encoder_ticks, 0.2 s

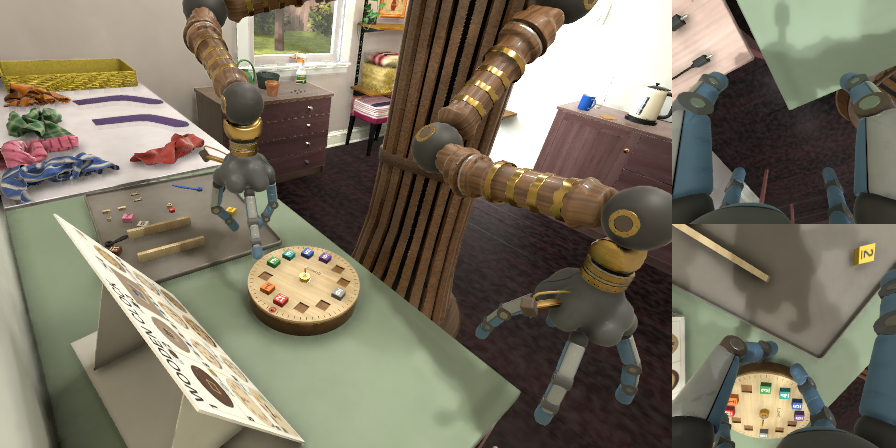R joints 52 76 -111 107 69 -74 -80, 612 -233 95, 0 0 -100, -77 64 0, 33, tips 0 -26 179, 146 0 157, 0 26 179, -146 0 158. L joints -30 45 78 98 -45 -104 33, 629 438 107, 0 0 -100, 0 -100 0, 195, tips 0 110 179, 110 0 179, 0 -110 179, -110 0 179. Torso joints 432. Base. Camera 1187 284 603, -76 -37 -54, -50 86 10
2640,2908,783,3261,2833,1203,1139,33,0,-26,179,146,0,157,0,26,179,-146,0,158,1703,2557,2935,3166,1534,862,2424,195,0,110,179,110,0,179,0,-110,179,-110,0,179,432,0,0,2048

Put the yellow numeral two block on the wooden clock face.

2743,2901,761,3319,2809,1192,1237,32,0,-25,179,146,0,157,0,26,179,-145,0,158,1702,2557,2935,3166,1534,862,2425,195,0,110,179,110,0,179,0,-110,179,-110,0,179,432,0,0,2048
